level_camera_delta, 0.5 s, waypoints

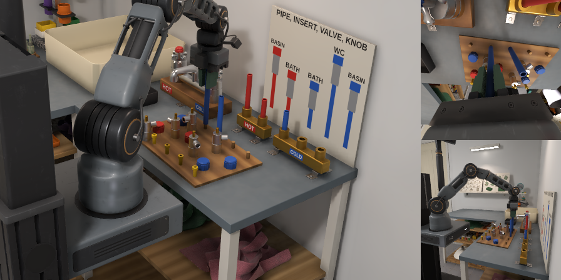R 29 750 1699, -1 100 0, 80 1 -60, 14. Base. Camera 1667, 2 48 88, 100 -5 0

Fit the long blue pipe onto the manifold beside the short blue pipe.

R540390480500501500486 B500500500
